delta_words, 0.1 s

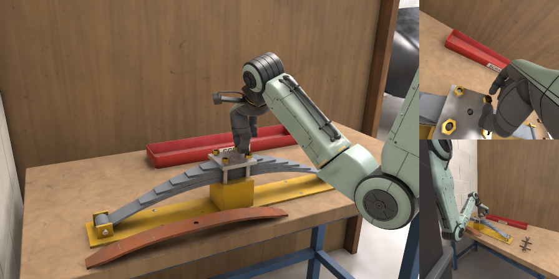R 80 374 912, 0 100 2, -11 -2 99, 11, tips 22 35 128, 23 79 131, 8 52 87, -14 48 78. Base. Camera 516, 0 35 94, 100 0 0

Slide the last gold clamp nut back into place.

R up 9 tipaway 0 open 1t500499500i499500500m500500501r500500502 B500500500
